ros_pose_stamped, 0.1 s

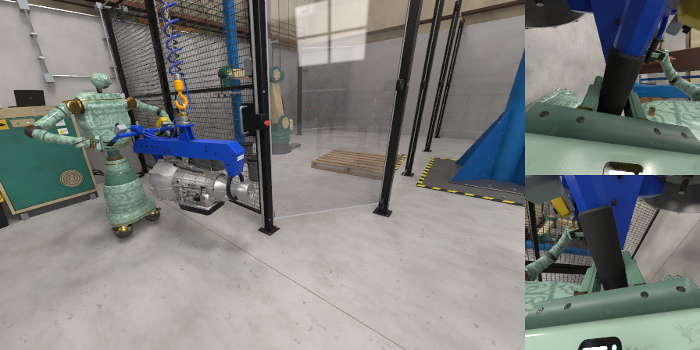R 365 -187 226, 22 93 -30, 45 -37 -82, 33. L 367 233 218, 16 -91 -39, -42 -42 80, 33. Base. Camera 2157 -1213 538, -42 84 -34, 90 43 -5
right_pose: {position: {x: 0.3647, y: -0.1871, z: 0.2258}, orientation: {x: -0.796, y: -0.126, z: -0.224, w: 0.548}}
right_gripper: {position: 0.0334}
left_pose: {position: {x: 0.3673, y: 0.2333, z: 0.2184}, orientation: {x: 0.821, y: -0.141, z: 0.185, w: 0.521}}
left_gripper: {position: 0.0330}
base: {forward: 0.0000, left: 0.0000, turn_left: 0.000}

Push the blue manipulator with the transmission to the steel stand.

right_pose: {position: {x: 0.3513, y: -0.1933, z: 0.2222}, orientation: {x: -0.793, y: -0.119, z: -0.225, w: 0.554}}
right_gripper: {position: 0.0004}
left_pose: {position: {x: 0.3700, y: 0.2278, z: 0.2151}, orientation: {x: 0.822, y: -0.150, z: 0.182, w: 0.518}}
left_gripper: {position: 0.0003}
base: {forward: -0.0001, left: 0.0000, turn_left: 0.000}
